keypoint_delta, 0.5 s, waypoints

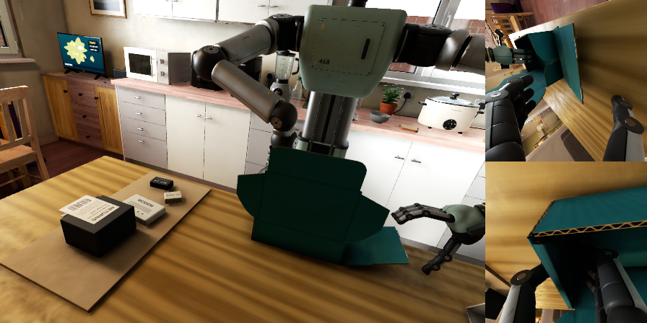R 99 459 609, -18 95 -25, 93 8 -37, 3, tips 0 -12 142, 23 8 143, 0 9 144, -23 10 144. L 457 395 476, -79 60 11, 50 75 -43, 124, tips 0 82 141, 23 -59 147, 0 -60 147, -23 -58 147. Base. Camera 1313, 4 43 90, 100 -9 0

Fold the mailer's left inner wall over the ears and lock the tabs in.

R499509500503502501494501504t500524487i500491496m500488496r500488496 L519503496508501519496504466t500500500i500509500m500508500r500509500 B500500500
